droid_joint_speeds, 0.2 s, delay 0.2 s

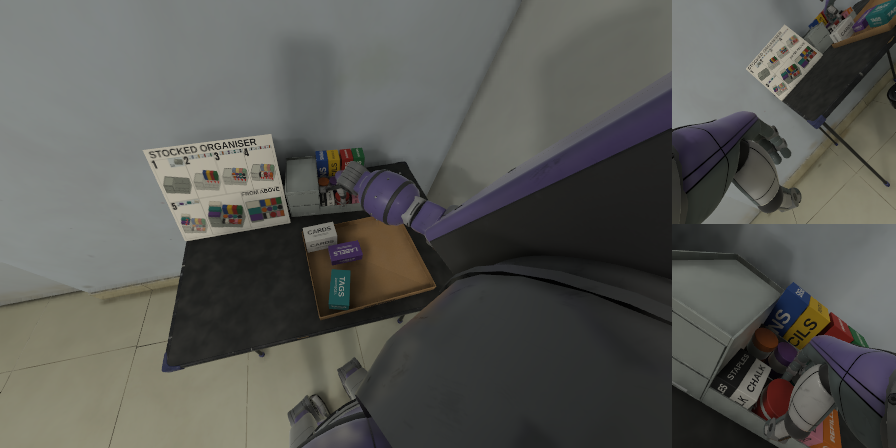R joints 27 34 -23 75 8 -54 50, 509 -372 814, 5 -4 -100, 88 -48 6, 36, tips 15 11 124, 15 81 126, 7 44 74, -10 40 66. L joints -32 20 52 104 90 -68 -86, 176 455 881, 27 3 -96, -81 54 -21, 40, tips 15 -19 124, 24 -74 125, 6 -75 125, -10 -40 66. Torso joints 531. Base. Head -35 55. Camera 72 -41 1416, 47 -33 -82, -57 -82 0

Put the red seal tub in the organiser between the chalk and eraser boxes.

[-0.12, 0.13, 0.08, 0.48, 0.06, -0.34, 0.04, 0.52, 0.000, -0.026, 0.000, 0.000, 0.033, 0.000, 0.000, 0.000, 0.000, 0.000, 0.000, 0.000, 0.00, 0.00, 0.00, 0.00, 0.00, 0.00, 0.00, 0.58, 0.000, 0.000, 0.000, 0.000, 0.000, 0.000, 0.000, 0.000, 0.000, 0.000, 0.000, 0.000, 0.000, 0.000, 0.000, 0.00, 0.00, 0.00]
